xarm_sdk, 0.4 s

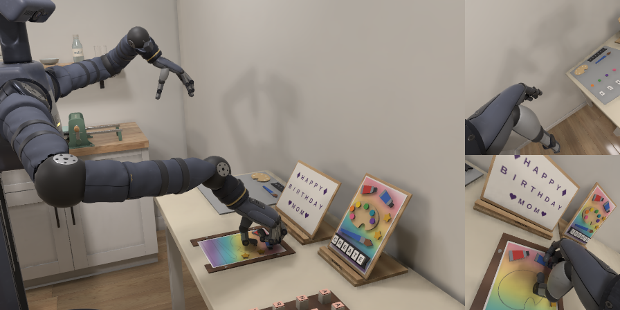R 573 -463 1, 0 0 -100, 96 -29 0, 13, tips 17 27 107, 18 66 107, 6 43 74, -10 40 66, -22 39 59. L 498 168 280, 0 0 -100, -100 0 0, 96, tips 15 12 123, 21 -106 124, 4 -106 125, -13 -107 122, -28 -104 102. Camera 254 -1282 495, 28 91 -29, 95 -30 -4
right.set_servo_cartesian([573.0, -463.0, 1.1, 179.8, 0.1, 73.3])
right.set_gripper_position(115)
right.move_thumb(17.3, 26.8, 106.7)
right.move_index(17.6, 66.4, 106.8)
right.move_middle(6.0, 43.2, 74.3)
right.move_ring(-9.8, 40.3, 66.1)
right.move_little(-21.6, 39.4, 59.3)
left.set_servo_cartesian([497.6, 168.0, 280.1, 180.0, 0.0, -90.0])
left.set_gripper_position(850)
left.move_thumb(15.1, 12.0, 123.1)
left.move_index(21.1, -105.7, 124.2)
left.move_middle(4.0, -106.2, 125.3)
left.move_ring(-12.5, -106.9, 121.6)
left.move_little(-28.1, -104.4, 102.2)

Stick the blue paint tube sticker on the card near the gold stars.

right.set_servo_cartesian([572.7, -456.7, 12.7, 180.1, 0.1, 73.4])
right.set_gripper_position(359)
right.move_thumb(14.1, 10.5, 116.7)
right.move_index(14.3, 94.3, 118.3)
right.move_middle(6.1, 43.3, 74.1)
right.move_ring(-9.8, 40.0, 65.7)
right.move_little(-21.2, 39.2, 59.3)
left.set_servo_cartesian([498.1, 167.9, 280.0, 180.0, 0.0, -90.0])
